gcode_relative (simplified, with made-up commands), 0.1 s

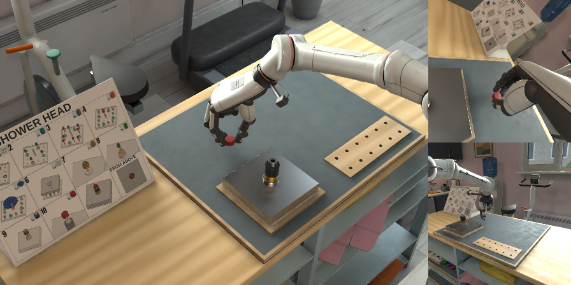R 709 138 923, 0 -1 -100, 71 71 -1, 17, tips 21 48 176, 34 87 178, 9 86 177, -14 58 83, -30 58 75. Base. Camera -118 938 2008, 54 -48 -69, -67 -75 0

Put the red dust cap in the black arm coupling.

G91 G1 X-1.3 Y-0.2 Z16.6 A0.0 B0.0 C0.0 S2.4
